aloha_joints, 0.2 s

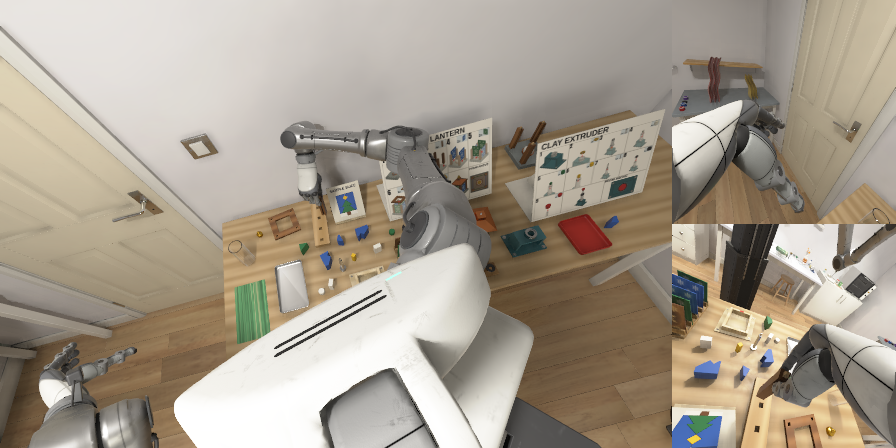R joints 33 57 -31 80 100 -97 -94, 545 -427 998, -6 -4 -100, -42 91 -1, 5, tips 16 35 134, 17 63 135, 7 49 68, -11 47 60. L joints 22 36 -17 138 15 -89 90, 607 223 1259, 45 -52 -72, -83 -55 -11, 104, tips 9 10 133, 25 -112 135, 6 -113 135, -11 -113 131. Torso joints 929. Base. Camera 62 -18 1853, 38 -35 -86, -84 -53 -15
[0.387, 0.624, -0.297, 2.406, 0.259, -1.552, 1.573, 1.00, 0.009, 0.010, 0.133, 0.025, -0.112, 0.135, 0.006, -0.113, 0.135, -0.011, -0.113, 0.131, 0.585, 0.991, -0.549, 1.397, 1.750, -1.690, -1.641, 0.05, 0.016, 0.035, 0.134, 0.017, 0.063, 0.135, 0.007, 0.049, 0.068, -0.011, 0.047, 0.060, 0.929, 0.000, 0.000, 0.000]

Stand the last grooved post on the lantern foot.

[0.388, 0.624, -0.298, 2.405, 0.257, -1.553, 1.574, 1.00, 0.009, 0.010, 0.133, 0.025, -0.112, 0.135, 0.007, -0.113, 0.135, -0.011, -0.113, 0.131, 0.507, 1.097, -0.455, 1.526, 1.832, -1.638, -1.466, 0.00, 0.018, 0.056, 0.127, 0.020, 0.043, 0.127, 0.007, 0.049, 0.068, -0.011, 0.047, 0.060, 0.929, 0.000, 0.000, 0.000]
